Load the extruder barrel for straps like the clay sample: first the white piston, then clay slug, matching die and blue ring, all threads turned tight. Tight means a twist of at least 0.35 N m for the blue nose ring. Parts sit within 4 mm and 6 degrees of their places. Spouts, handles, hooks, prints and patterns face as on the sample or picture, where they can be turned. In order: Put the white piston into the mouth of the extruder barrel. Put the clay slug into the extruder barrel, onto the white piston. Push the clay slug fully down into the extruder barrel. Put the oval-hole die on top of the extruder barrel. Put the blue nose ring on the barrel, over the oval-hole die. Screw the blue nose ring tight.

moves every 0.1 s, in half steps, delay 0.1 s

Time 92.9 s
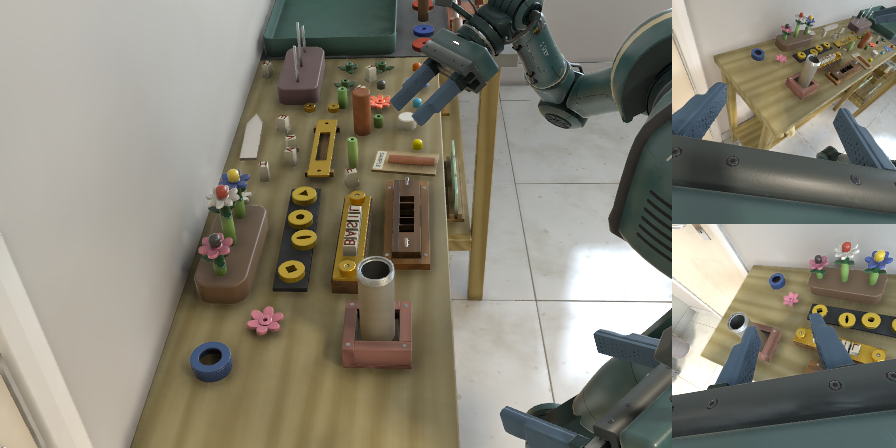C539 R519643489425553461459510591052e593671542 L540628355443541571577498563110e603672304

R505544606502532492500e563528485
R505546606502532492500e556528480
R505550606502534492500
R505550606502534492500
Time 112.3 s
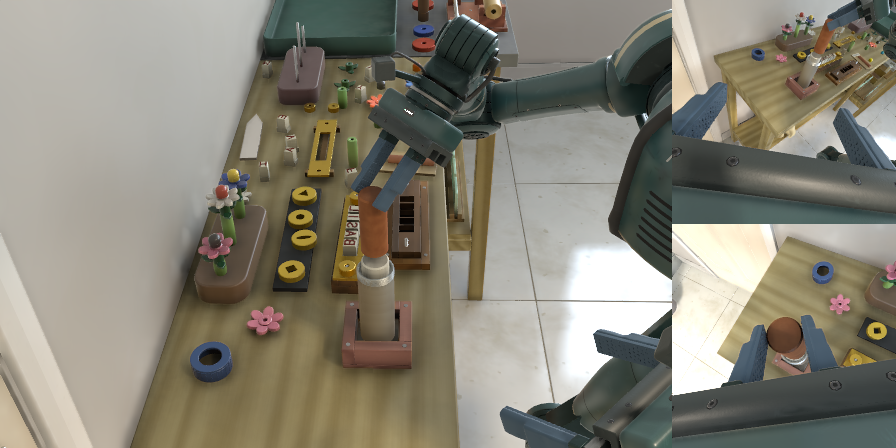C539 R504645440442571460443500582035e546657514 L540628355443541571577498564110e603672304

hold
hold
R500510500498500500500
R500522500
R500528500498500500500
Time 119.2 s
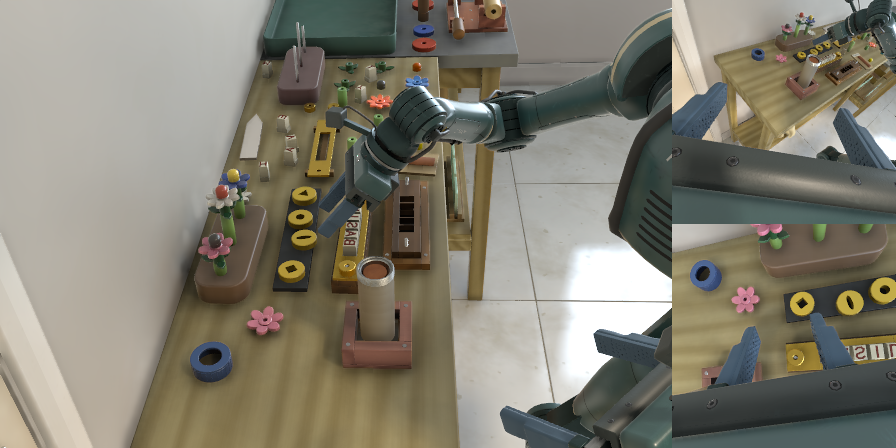C539 R487678473437577500503503600052e563671524 L540627355443541571577498564110e603672304

R471540565499536496500e501488515
R473542566499536494500e497484514
R473544564501534494500e494484509
R474544562501534496500e492482506
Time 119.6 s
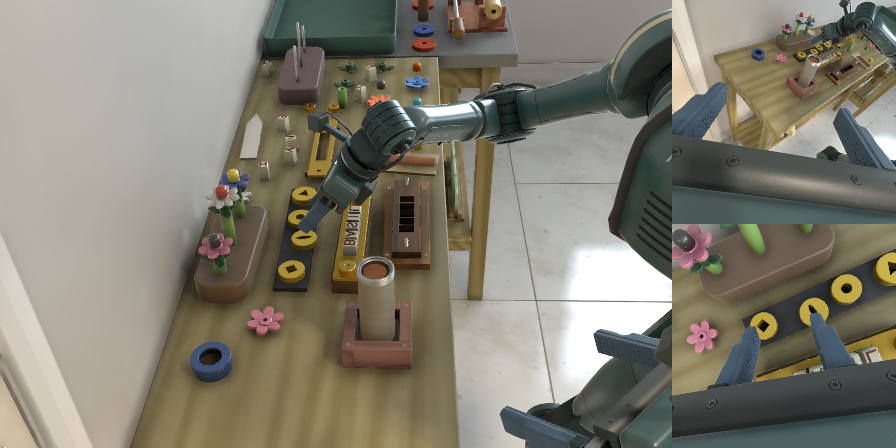C539 R480687488442580516530502595052e563669527 L540627355443541571577498564110e603672304

R477546556501534496500e491486502
R485540542501526496500e490488500
R491532523501518496500e490488500
R498516510500510498500e494490501
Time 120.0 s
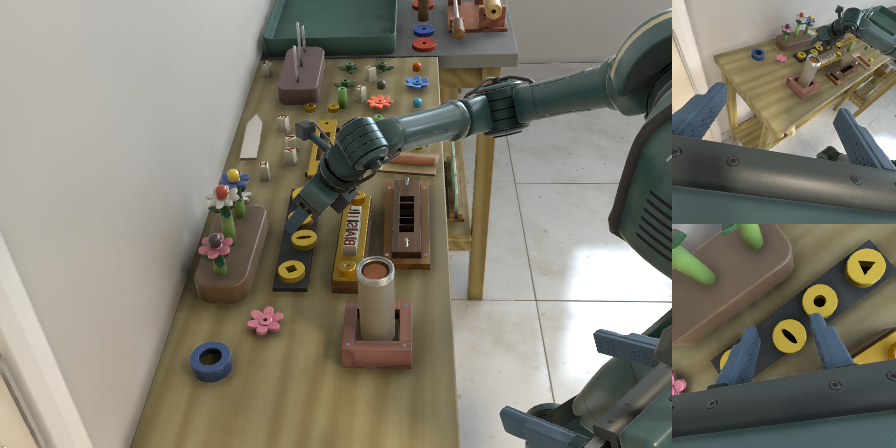C539 R475697498450582529550500587052e561665527 L540628355443541571577498564110e603672304

R500504502
hold
hold
R501516496
R499532494
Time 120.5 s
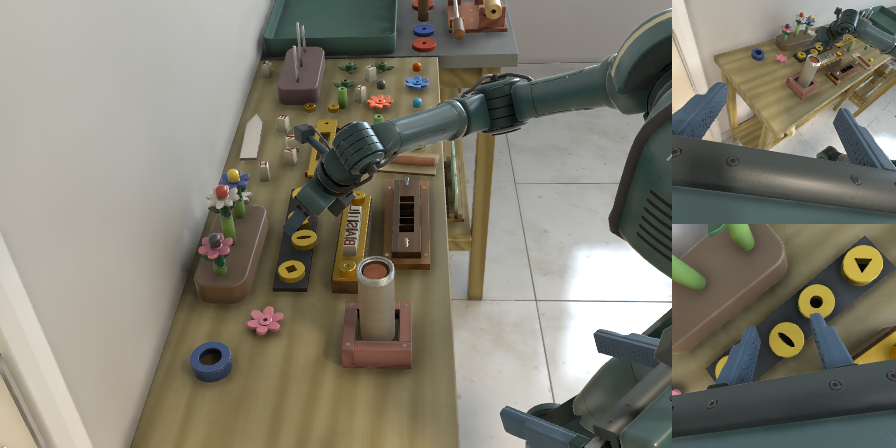C539 R475698498451582530552500585052e560664527 L540628355443541571577498564110e603672304

R499536496
R500530500
R500518500
hold
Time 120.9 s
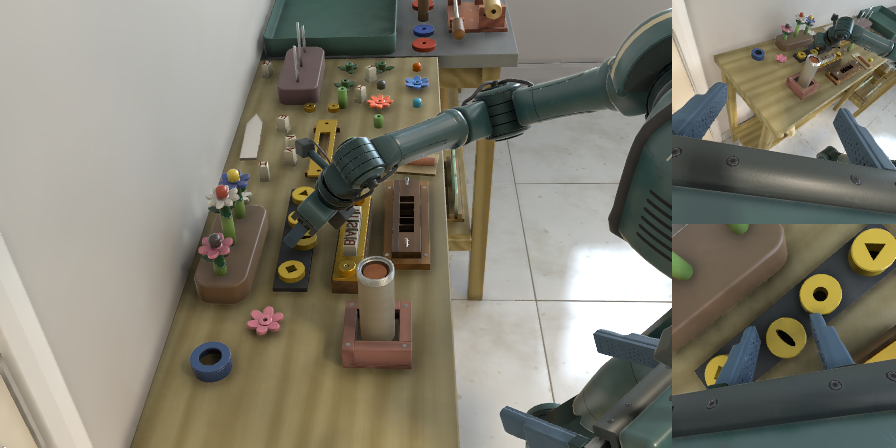C539 R475705498451582530552500585052e561667526 L540628355443541571577498564110e603672304

hold
hold
R500502498500500500488
hold
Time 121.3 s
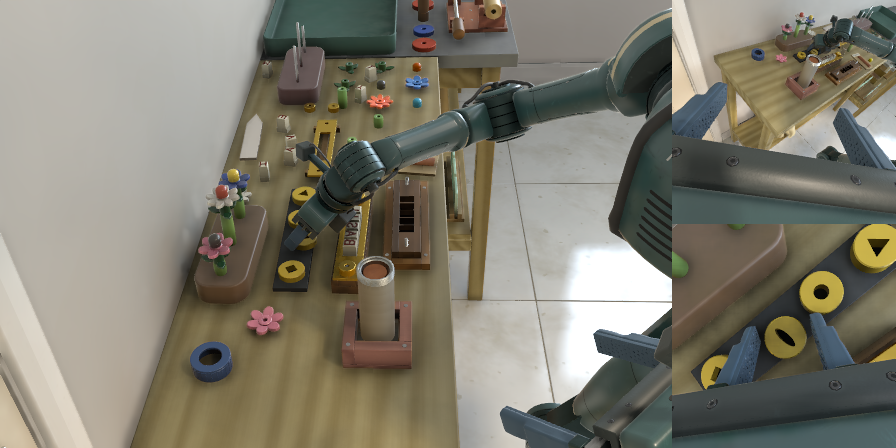C539 R475706498451582530552500585052e561667526 L540627355443541571577498564110e603672304

hold
R500502500500500500497
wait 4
R500482498500496500500
R501464496500492500500
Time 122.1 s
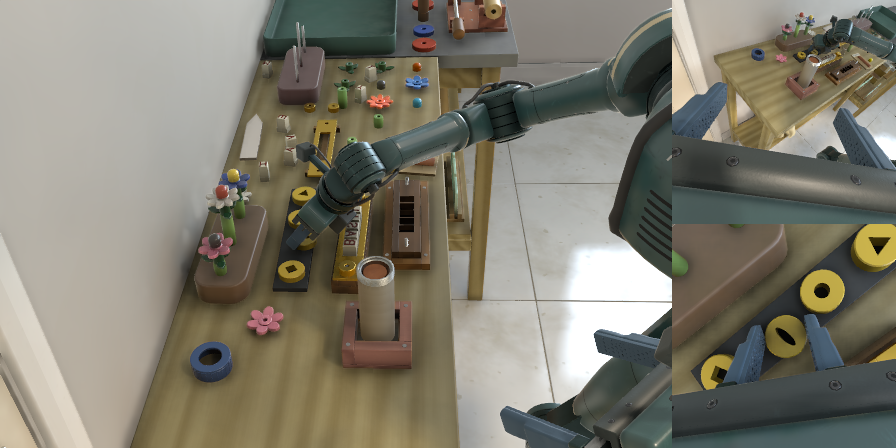C539 R475706497451582530552500585042e561667526 L540627355443541571577498564110e603672304

R502452490500482500500
R506452481500470500500
R508452473500464500500
R511456470500464500500
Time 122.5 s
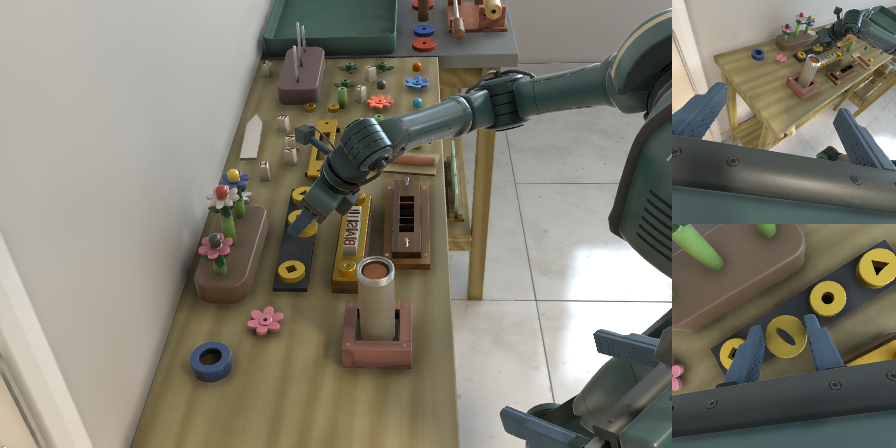C539 R476696494447582521537500593042e562664529 L540627355443541571577498564110e603672304

R514460466500464500500
R516462465500464500500
R517464461498464500500
R517466461498464500500
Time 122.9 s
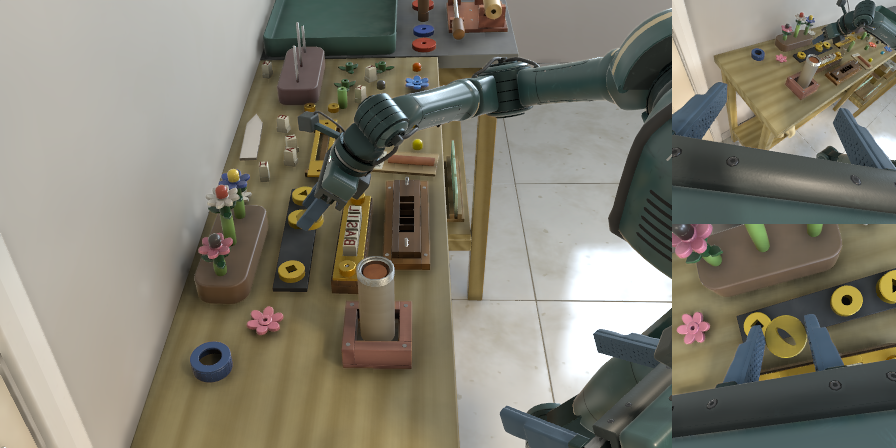C539 R480687487443582506510500599042e563660533 L540627355443541571577498564110e603672304

R518468457500464500500
R520470457500464500500
R522472458500464500500
R522472456500464500500
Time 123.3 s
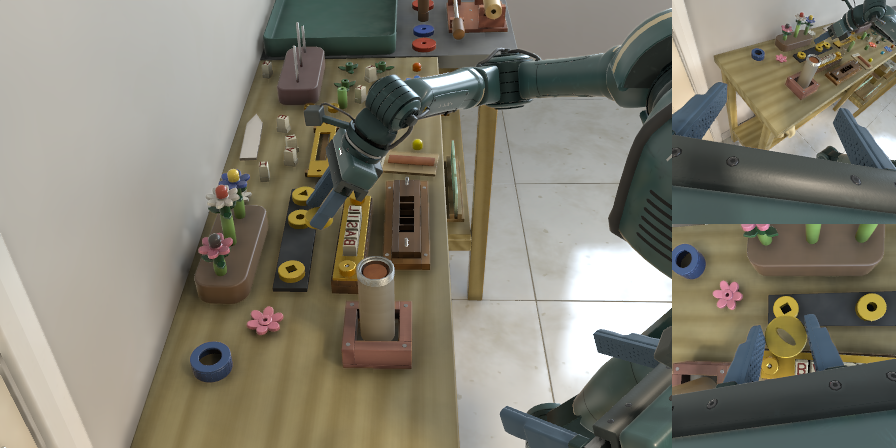C539 R484680478443582490483500599042e564657536 L540627355443541571577498564110e603672304

R523472454498464500500
R523474454498464500500
R523476454500464500500
R523476454500464500500
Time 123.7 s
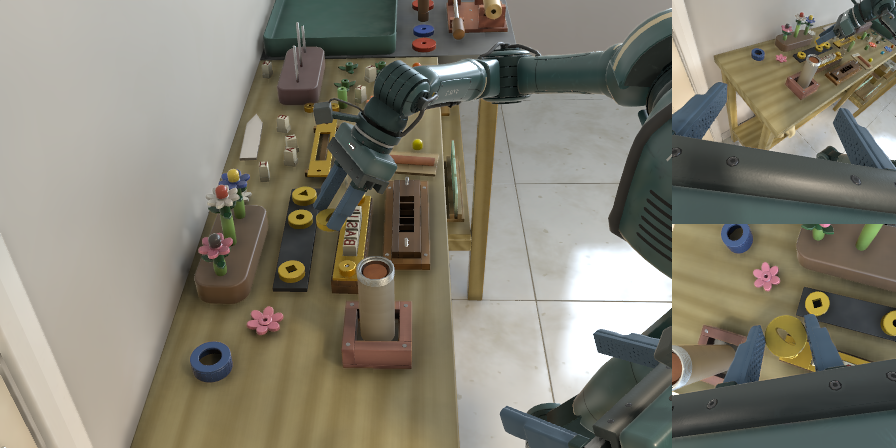C539 R489674468448582475457500590042e563655536 L540627355443541571577498564110e603672304

R525476454500466500500
R525476454500466500500
R525478454500464500500
R525478454500464498500
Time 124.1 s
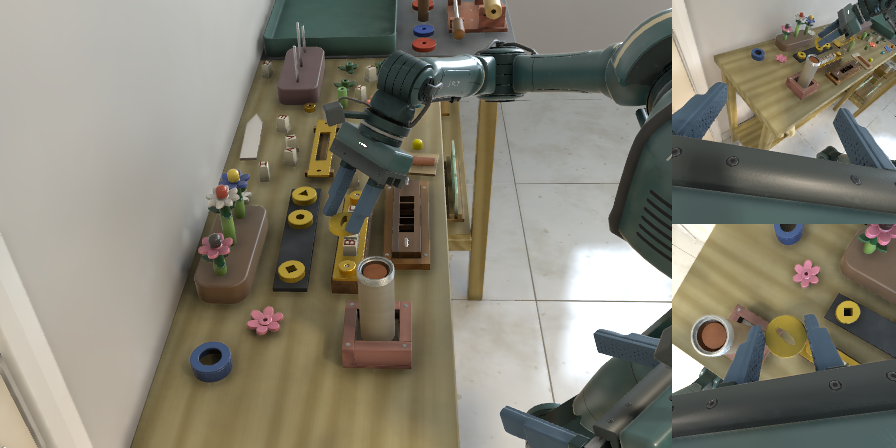C539 R495669458456582463435499576042e560653535 L540627355443541571577498564110e603672304

R523482462498470498500
R517488471498478500500
R510494484500488500500
R503498495500496500500
